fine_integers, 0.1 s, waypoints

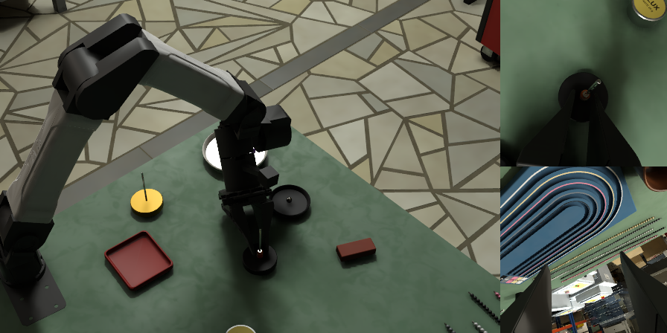R 316 -307 130, 59 3 -81, 22 95 20, 75. L 390 124 29, -18 -64 -74, -96 29 -1, 19. Camera 27 -423 898, 37 58 -72, 85 -53 0
31635,-30688,13008,3700,24888,1684,7500,39012,12417,2889,14872,-20046,5835,1935

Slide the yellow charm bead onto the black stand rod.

31638,-30666,13005,3689,24892,1687,7500,39766,15488,4889,15777,-20615,6328,1930
